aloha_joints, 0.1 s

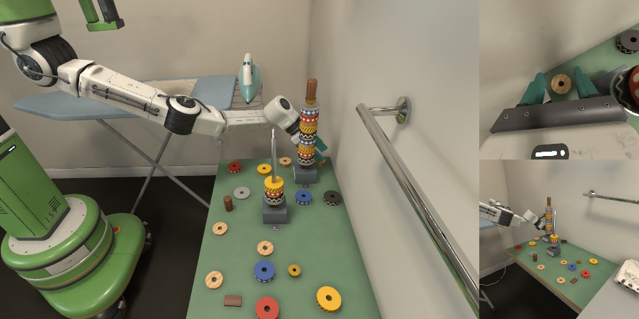R joints 8 61 -92 46 20 -56 -93, 1095 101 49, 67 -24 -70, -34 -94 0, 57. Torso joints 386. Base. Camera 904 -669 640, -11 78 -62, 99 7 -9
[0.134, 1.072, -1.610, 0.806, 0.346, -0.982, -1.624, 0.61, 0.386, 0.000, 0.000, 0.000]

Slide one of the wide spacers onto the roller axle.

[0.101, 1.054, -1.617, 0.734, 0.343, -0.933, -1.610, 0.61, 0.386, 0.000, 0.000, 0.000]
